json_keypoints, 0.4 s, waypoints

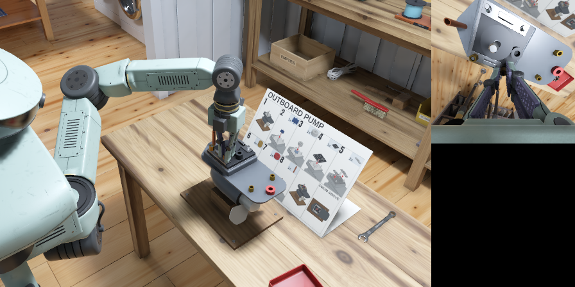R 674 32 267, 0 0 -100, 40 -92 0, 11. Base. Camera 112 -639 1008, 48 61 -63, 79 -61 0
{"arm": {"points": [673.9, 32.9, 387.2, 667.3, 46.8, 267.1, 679.9, 18.1, 267.2]}, "base": [0.0, 0.0, 0.000]}

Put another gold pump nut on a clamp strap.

{"arm": {"points": [674.0, 33.3, 381.3, 669.8, 42.0, 261.2, 677.9, 23.5, 261.3]}, "base": [0.0, 0.2, 0.000]}
